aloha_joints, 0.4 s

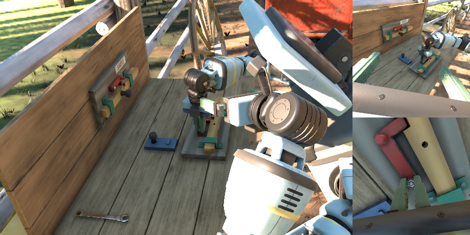R joints 108 53 -77 104 -95 96 157, 506 -280 52, 0 0 -100, -96 28 0, 12. L joints 111 44 -12 137 -85 86 32, 346 144 438, 57 -77 -29, -82 -56 -12, 110. Torso joints 390. Base. Camera 281 779 812, 24 -80 -54, -97 -23 -9
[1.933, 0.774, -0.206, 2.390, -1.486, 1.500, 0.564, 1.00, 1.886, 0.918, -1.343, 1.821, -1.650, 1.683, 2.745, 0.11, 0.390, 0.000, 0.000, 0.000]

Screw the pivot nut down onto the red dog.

[1.933, 0.774, -0.206, 2.390, -1.486, 1.500, 0.564, 1.00, 1.886, 0.918, -1.340, 1.819, -1.650, 1.687, 2.462, 0.25, 0.390, 0.000, 0.000, 0.000]
